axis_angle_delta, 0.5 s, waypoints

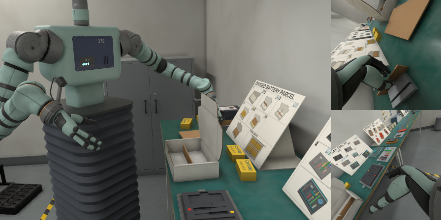R 410 -248 226, 27 84 -47, 81 -47 -36, 81, tips 13 -10 103, 18 89 104, 3 90 105. L 329 561 48, 25 24 -94, -74 67 -2, 17, tips 13 -24 104, 18 -54 105, 3 -54 105. Base. Camera 1018 -649 463, -64 73 -25, 76 65 -4

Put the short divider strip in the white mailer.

right position: 0.0 0.0 0.0; rotation: 0.90 -0.43 0.12 0.1
left position: 0.0 0.0 -0.7; rotation: 0.99 -0.09 0.13 0.1; gripper: 1.3; thumb: 0.0 0.0 0.0; index: 0.0 0.3 0.0; middle: 0.0 0.0 0.0
base: 0.0 0.0 0.0
